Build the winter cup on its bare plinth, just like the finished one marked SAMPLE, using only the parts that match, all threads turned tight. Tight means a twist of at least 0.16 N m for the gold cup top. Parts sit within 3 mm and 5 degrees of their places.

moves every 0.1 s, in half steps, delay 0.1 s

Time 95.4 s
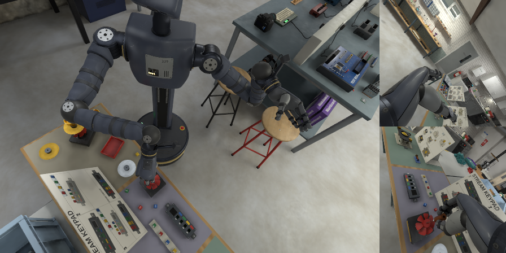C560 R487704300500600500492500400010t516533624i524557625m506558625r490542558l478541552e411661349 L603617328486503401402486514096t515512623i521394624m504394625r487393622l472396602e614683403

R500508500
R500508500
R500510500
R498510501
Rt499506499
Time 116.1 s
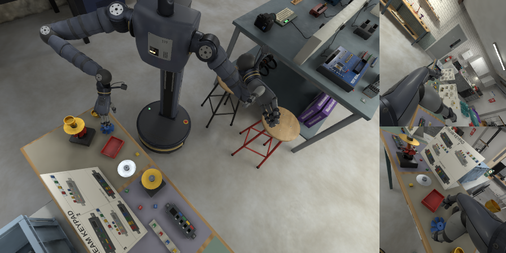C560 R422724384509600497481498402069t515505624i524589625m507589626r490540566l478539560e356660456 L576617334460503408409486539096t515512623i521394624m504394625r487393622l472396602e605684404

R429528572503500508500
R417528559503500508500
R417526539503500508500
R423522520503500508500
R443516509
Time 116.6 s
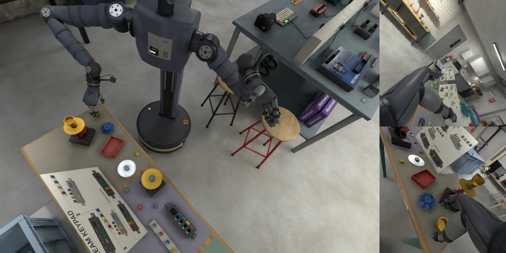C560 R401731398502600499482499402069t515505624i524589625m507589626r490540566l478539560e353654479 L576617334461503408409486539096t515512623i521394624m504394625r487393622l472396602e605684404

R461510503502500503500
R480506499
hold
hold
R500498500
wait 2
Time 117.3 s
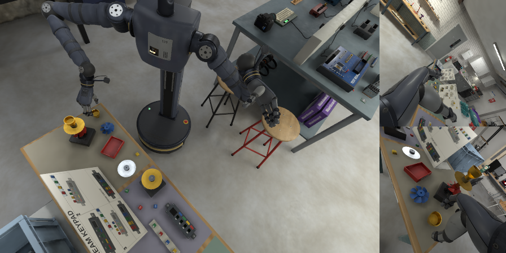C560 R395733398500600500482500402069t515505624i524589625m507589626r490540566l478539560e353653482 L576617334461503408409486539096t515512623i521394624m504394625r487393622l472396602e605683404

R499512496t500502500i500498500m500498500
R499526491m500499499
R499530491t500508500i499496500m500496499r500500499l501501499e499508478
R501528494t500501500i500499500m500499500r500500501l501500500
R499526498t500507500i500496500m500496500r500500499l500500499
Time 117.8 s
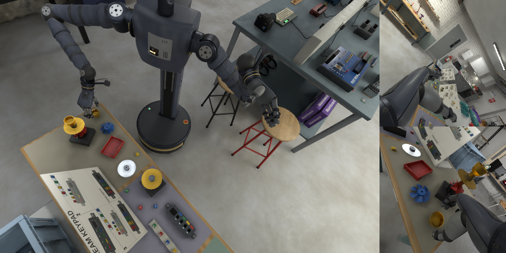C560 R395738397500600500482500402061t515510624i524585625m507586625r490540566l479539559e353655478 L576617334461503408409486539096t515512623i521394624m504394625r487393622l472396602e605683404

R501526502t499500500i500498500m500498500r500500501l500500501
R501522502t500506500i500497500m500497500r500501500l500500499
R500516500t500498500i500501500m500500501r500500501l500500501
Ri500501500
R500502500m500501500
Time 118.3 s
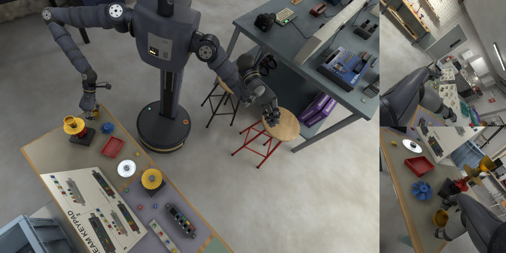C560 R395744397500600500482500402058t515511624i524584625m507584626r490540566l479539560e354657476 L576617334461503408409486539096t515512623i521394624m504394625r487393622l472396602e605683404

hold
Rt500505500i500495500m500495499l500500499
Rm500495500
Rt500505500i500495500m500495500
Rt500504500i500495500m500495500
Rt500504500i500495500m500495500
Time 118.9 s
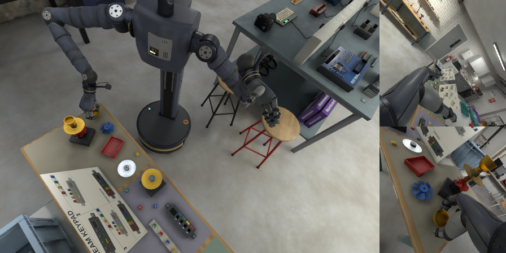C560 R395744397500600500482500402047t515516624i524578625m506578625r490540566l478539559e354657476 L576617334461503408409486539096t515512623i521394624m504394625r487393622l472396602e605683404

Rt500504500i500495500m500495500
Rt500504500i500495500m500495500
Rt500499500i500495500m499500500
Rt500502500i499500500m500499500
Rt501509499i499498500m500497499r500500499
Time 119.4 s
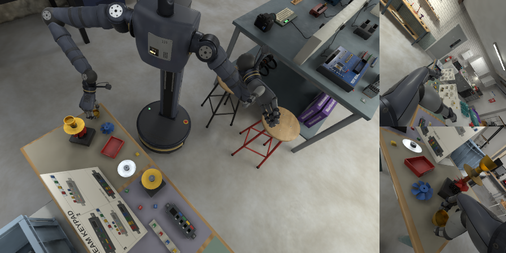C560 R395744397500600500482500402042t515516625i524572626m506574625r490540566l478539559e354657476 L576617334461503408409486539096t515512623i521394624m504394625r487393622l472396602e605683404

Rt501515497i499495499m500493498r500500497l501500497
Rt501515497i500494499
Rt501515497i500492498m500491498r500500497
Rr500500497l501501497
Rr500500497
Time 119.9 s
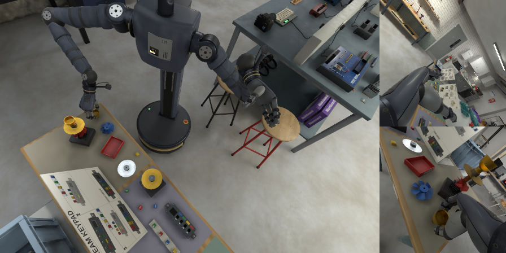C560 R395744397500600500482500402039t515519624i524572625m506573625r491540562l479539556e354657476 L576617334461503408409486539096t515512623i521394624m504394625r487393622l472396602e605683404

R500500500t501515497r500500497l500500498
Rt501516497r500500497l500500498
R500488500i499492499l500500498
R500468500t501517497r499501498l500501498
R512448506
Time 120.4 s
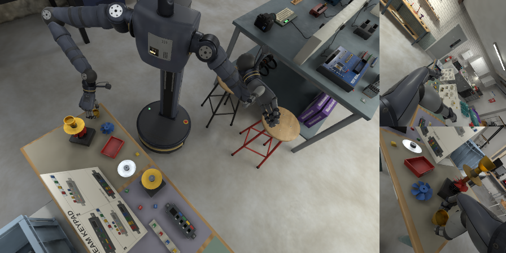C560 R395741397500600500481500402039t515519624i524572626m506573626r490540558l479540552e353656478 L576617334461503408409486539096t515512623i521394624m504394625r487393622l472396602e605683404

R531436520500498500500
R548436520500496500500m500491497r500501499l500501499
R559440510500494500500
R550438484500494500500
R527434452500492500500r500502499e498488452
